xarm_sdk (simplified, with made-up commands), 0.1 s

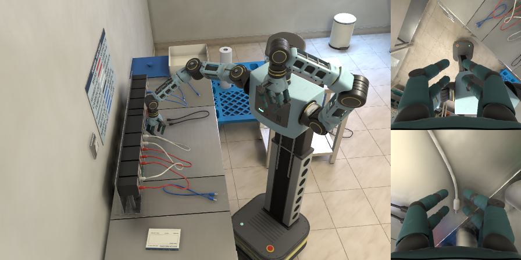R 385 -596 915, 0 4 -100, 100 1 0, 26, tips 19 -21 131, 19 21 131, -19 21 131, -19 -21 131. L 317 155 1500, 0 0 -100, 0 -100 0, 22, tips 19 19 131, 19 -19 131, -19 -19 131, -19 19 132. Base. Camera 1177 790 2325, -46 -59 -67, -76 65 -6
right.set_servo_cartesian([384.7, -595.8, 914.8, 179.8, -2.3, 90.4])
right.set_gripper_position(198)
right.move_thumb(18.6, -20.9, 131.0)
right.move_index(18.6, 21.2, 131.0)
right.move_middle(-18.6, 20.8, 131.1)
right.move_ring(-18.6, -21.4, 131.3)
left.set_servo_cartesian([317.0, 155.4, 1500.1, 180.0, 0.1, 0.2])
left.set_gripper_position(164)
left.move_thumb(18.6, 18.8, 131.1)
left.move_index(18.6, -18.9, 131.1)
left.move_middle(-18.6, -19.4, 131.3)
left.move_ring(-18.6, 19.4, 131.5)
base.move(0.0, 0.0, 0.0)

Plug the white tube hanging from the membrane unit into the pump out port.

right.set_servo_cartesian([387.0, -596.1, 887.0, 179.7, -0.1, 89.7])
right.move_index(18.6, 21.9, 131.6)
right.move_middle(-18.6, 20.7, 131.1)
right.move_ring(-18.6, -21.1, 131.4)
left.set_servo_cartesian([317.1, 155.3, 1500.1, 180.0, 0.1, 0.2])
left.set_gripper_position(167)
left.move_thumb(18.6, 19.2, 131.6)
left.move_index(18.6, -19.5, 131.2)
base.move(0.0, -0.1, 0.0)
